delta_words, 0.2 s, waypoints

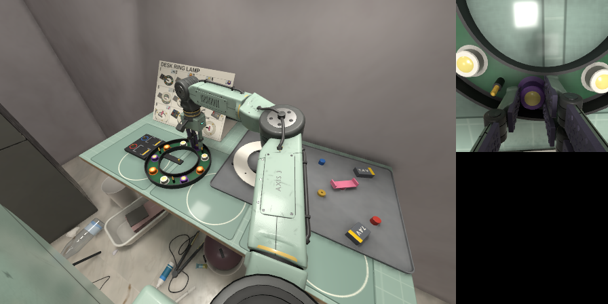R -135 489 579, 0 100 0, -85 0 52, 24. Base. Head 28 43. Camera 521, 0 68 73, 100 0 0

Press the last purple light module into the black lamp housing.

R right 1 down 13 tipaway 0 close 10 B500500500
